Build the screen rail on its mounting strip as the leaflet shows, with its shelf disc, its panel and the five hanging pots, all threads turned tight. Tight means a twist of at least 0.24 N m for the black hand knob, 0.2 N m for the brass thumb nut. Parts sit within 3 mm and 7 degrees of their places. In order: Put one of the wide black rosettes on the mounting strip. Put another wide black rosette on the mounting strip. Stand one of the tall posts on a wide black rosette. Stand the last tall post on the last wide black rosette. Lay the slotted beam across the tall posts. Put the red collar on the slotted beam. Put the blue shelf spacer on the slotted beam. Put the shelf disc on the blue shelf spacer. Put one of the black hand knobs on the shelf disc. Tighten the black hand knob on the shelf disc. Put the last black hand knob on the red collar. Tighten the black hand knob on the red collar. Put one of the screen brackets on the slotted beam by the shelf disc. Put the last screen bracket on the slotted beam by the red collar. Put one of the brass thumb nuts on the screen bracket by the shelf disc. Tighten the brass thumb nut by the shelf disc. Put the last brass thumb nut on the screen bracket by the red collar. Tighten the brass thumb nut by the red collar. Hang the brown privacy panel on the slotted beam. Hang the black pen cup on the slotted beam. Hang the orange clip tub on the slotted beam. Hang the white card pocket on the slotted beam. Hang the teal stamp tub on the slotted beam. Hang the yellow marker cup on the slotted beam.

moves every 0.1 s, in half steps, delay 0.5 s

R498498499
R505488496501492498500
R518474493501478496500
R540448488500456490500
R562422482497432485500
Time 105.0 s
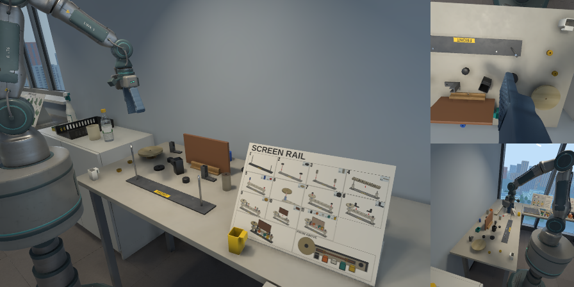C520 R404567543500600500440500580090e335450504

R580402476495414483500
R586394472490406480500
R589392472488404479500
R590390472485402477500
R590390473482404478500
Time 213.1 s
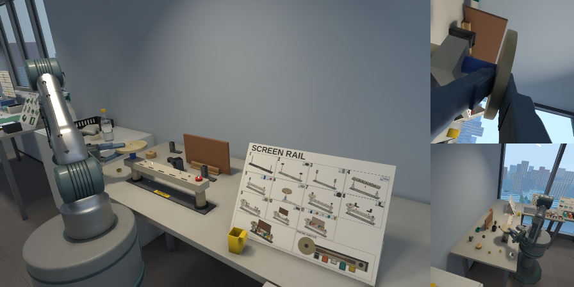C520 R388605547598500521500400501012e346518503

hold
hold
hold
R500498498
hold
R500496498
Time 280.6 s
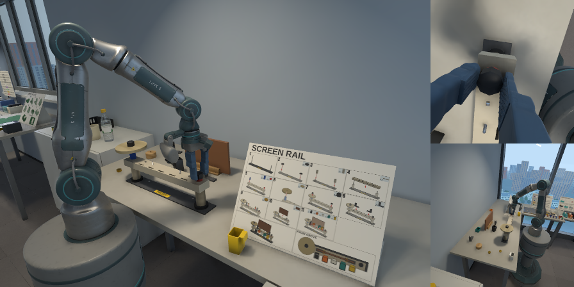C520 R471617480501600499419500441032e398496455

R508498514501622497500
R511498512501622497500
R514496508501624499500
R516496505501624498500
R515496501499624497500
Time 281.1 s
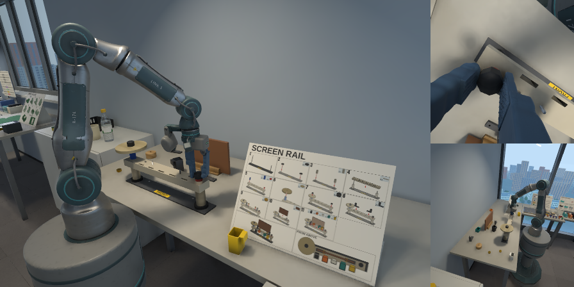C520 R470617484500600499412500547032e399496456

R516496498498626498500
R515496492498628498500
R511496488500628500500
R509494485500626500500
R507494482500626500500
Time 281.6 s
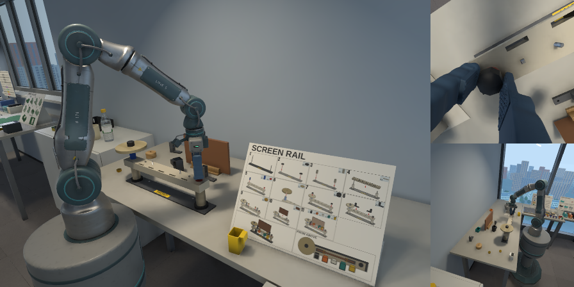C520 R474618487499600500500500600032e402497458

R501494479497626501500
R498494478498626499500
R493494481500626500500
R490494481500618500500
R490494488499578503500
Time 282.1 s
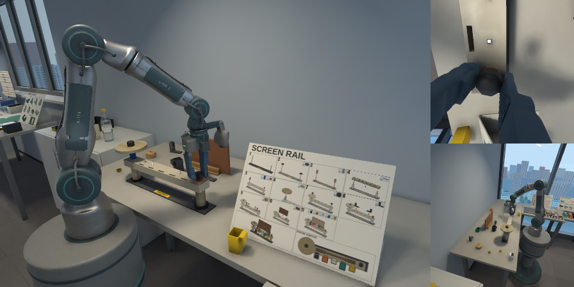C520 R478618485500600501589499545033e404498458

R493494495498534501500
hold
hold
R491494494501546502500
R488494491501582502500
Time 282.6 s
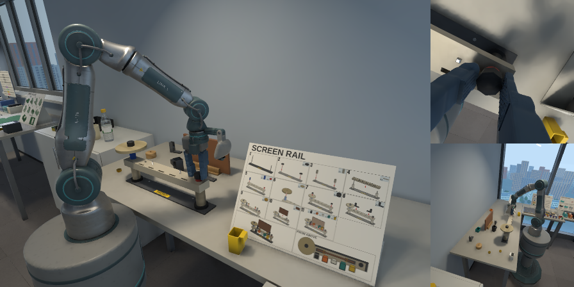C520 R477618480501600500584499445033e403497456

R489494494501568501500
hold
hold
hold
R499494502501502498510
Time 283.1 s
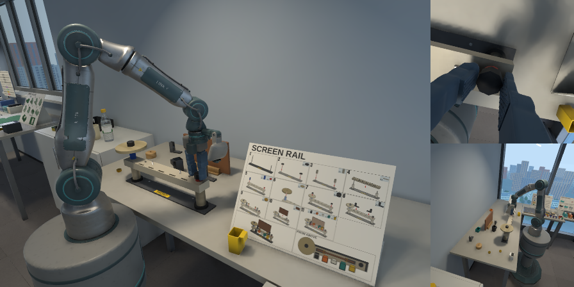C520 R476618479501600500561499421033e402497456

R499494502501502498509
hold
R497494501
hold
hold
R497496501
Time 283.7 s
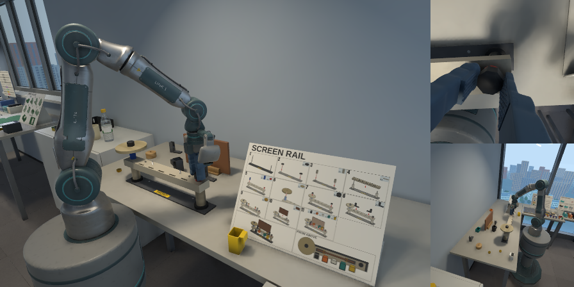C520 R476618479501600499551499414032e402497456

R498494499
R498484499
R498470496
R496458502500494500500
R495448513501484503500
R487448537501464503494
R480458563503438502500
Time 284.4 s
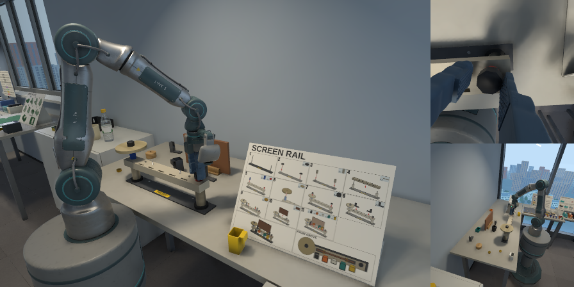C520 R476617479501600500551499414041e401497456

R470472585503416502500
R468484598504404504500
R464490605505398504500
R466492605508396503500
R464492605509396504500
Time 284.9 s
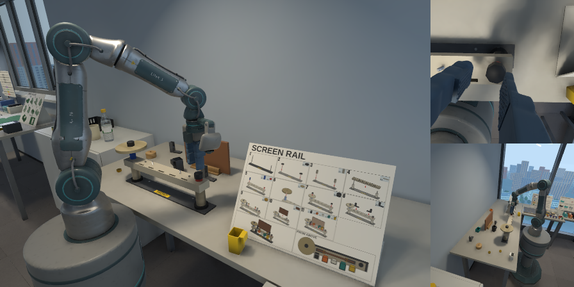C520 R475607482500600500561500421041e396496455

R463492605510396503500
R466492605512396501500
R465492604512396502500
R467492605512396502500
R466492606514396501500
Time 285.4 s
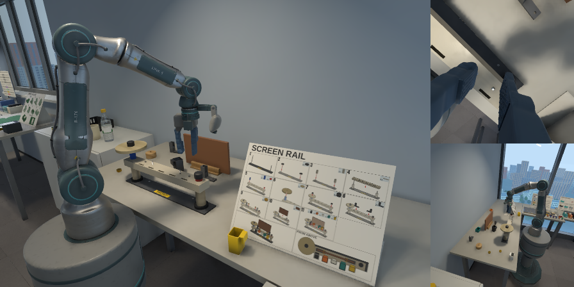C520 R467602507497600502600503493035e397496459

R466492605516396500500
R466492605516396500500
R465492605516396499500
R465492604518396499500
R466492603518398499500
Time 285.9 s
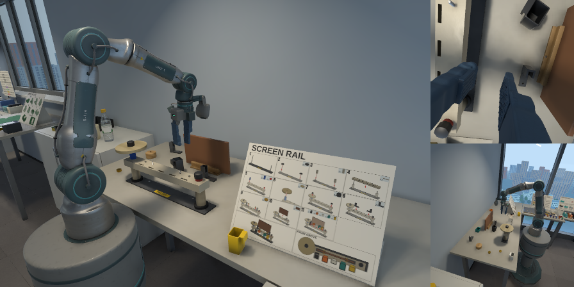C520 R459601534492600504565502576035e402499469

R466494603519398498500
R466494605520398498500
R467494603521398497500
R467496602523398497500
R467500602524398495500
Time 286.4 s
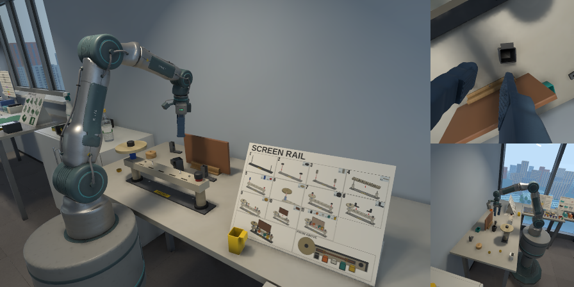C520 R450599561488599507477491597035e406503483

R466512602523398494500
R466532602525398494500
R467556602526400494500
R467572601527400493500
R468580595525406493500
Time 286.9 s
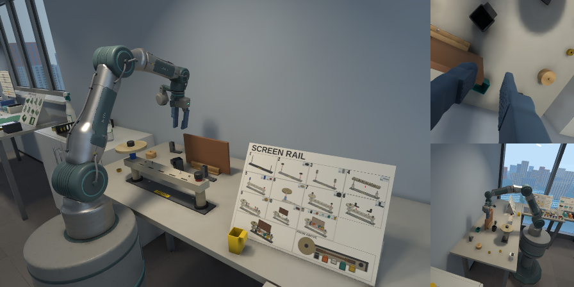C520 R441598589483598509410481538035e409513500

R472578585524416493500
R480568563519436495500
R490548536513462496500
R496524512506484498500
R498506501504496500500
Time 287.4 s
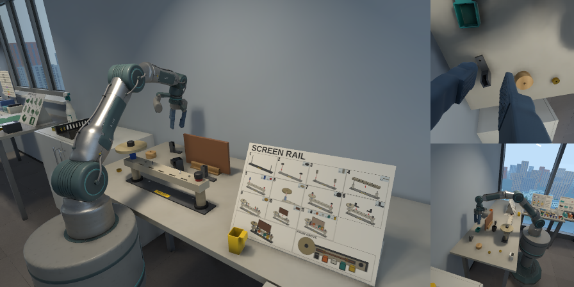C520 R432611618478597512420489441035e411535525

hold
hold
hold
hold
hold
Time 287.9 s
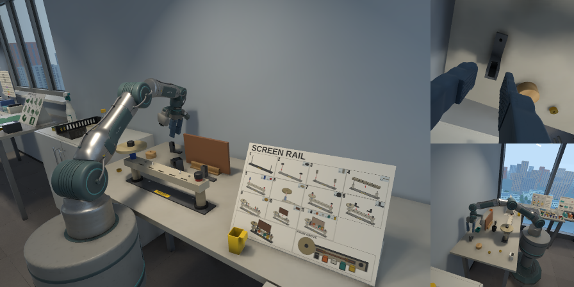C520 R428624630476596513450499414035e412546533

R501496495
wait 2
R500496496
hold
R498498497
R497506499
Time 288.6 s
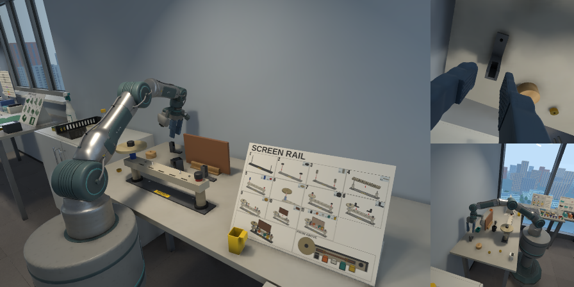C520 R428625630476596514450500414035e412545533

R494518501
R489536504
R484550505500502500500
R484554505
R487550505
R491538505
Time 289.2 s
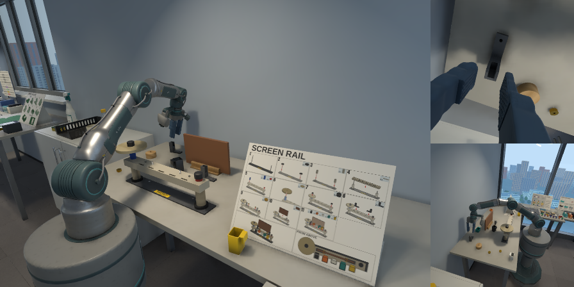C520 R428625630476596514450500414035e412545532

R496528505
R498512504
R498504501
hold
hold
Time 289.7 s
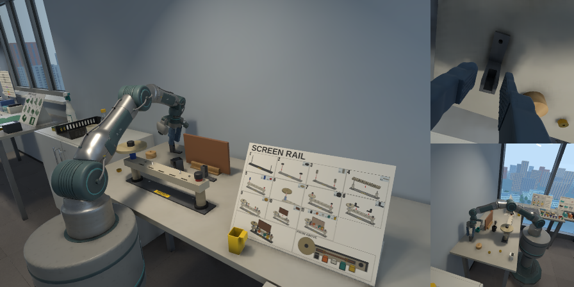C520 R425637632476596514449500414035e411550535

R501496497500500500479
hold
hold
R498498497
hold
hold
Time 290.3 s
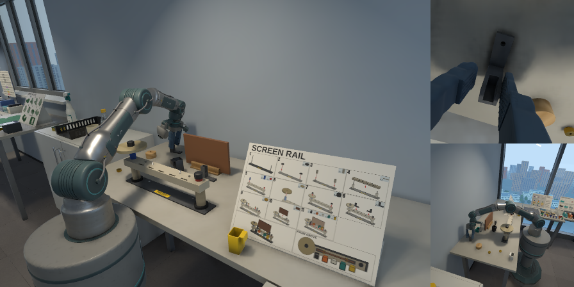C520 R424642633476596514449500414035e411553537

hold
hold
R500490496
R500480493
R497458476
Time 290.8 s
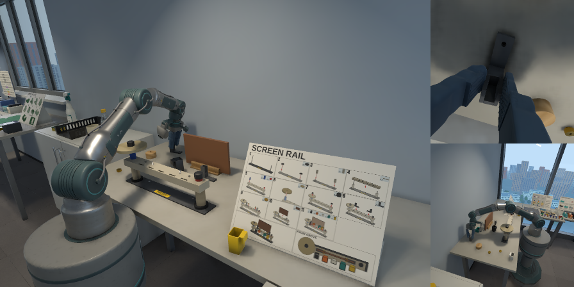C520 R424642633476596514449500414023e411553537

R494438455
R492418428502504499500
R491414407
R491414393500504500500
R490416389498504501500
R488420387498506501500
R488422384
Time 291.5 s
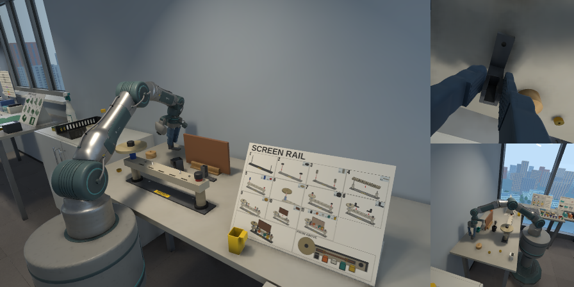C520 R424633628477596514449500414023e410545533

R488424383497504499500
R489424382497504499500
R488426382497504499500
R488426381498504501500
R488434382498506501500
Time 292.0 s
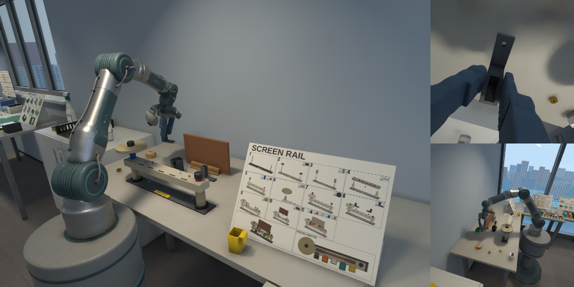C520 R421613601477596517444501417023e404517509

R489446378498506501500
R488466372497506500500
R487486370497504500500
R487512376498504501500
R490534393498504501500
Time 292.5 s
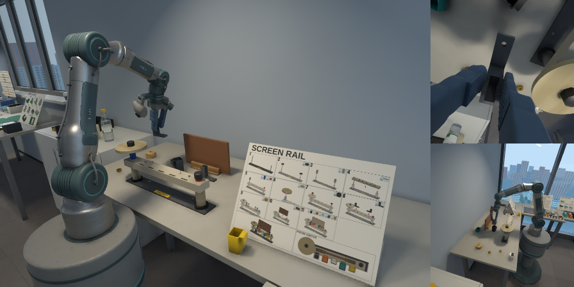C520 R418593568478596518440501420023e394499474

R494558425
R496572457497502500500
R498560481
R498536491
R499512496
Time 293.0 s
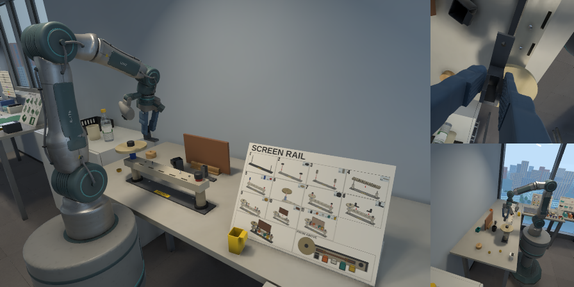C520 R415591539479596519437501422023e384495453

hold
hold
hold
hold
hold
